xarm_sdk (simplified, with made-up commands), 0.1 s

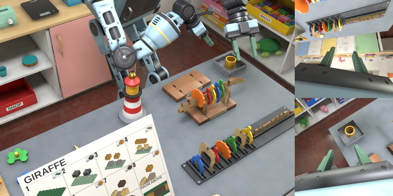R 410 75 152, 30 54 -78, 88 -48 0, 60. L 686 -67 286, 65 -32 -69, 56 82 14, 50. Base. Camera 1193 -1042 1064, -52 50 -69, 68 73 2
right.set_servo_cartesian([410.5, 74.6, 151.8, 179.9, -38.4, 61.2])
right.set_gripper_position(463)
left.set_servo_cartesian([686.2, -66.5, 286.4, 168.2, 45.4, 137.3])
left.set_gripper_position(386)
base.move(0.0, 0.0, 0.0)

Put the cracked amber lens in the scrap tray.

right.set_servo_cartesian([404.1, 70.9, 157.0, 179.6, -37.8, 61.1])
left.set_servo_cartesian([686.4, -66.4, 286.3, 168.2, 45.4, 137.3])
base.move(-0.1, -0.1, 0.0)
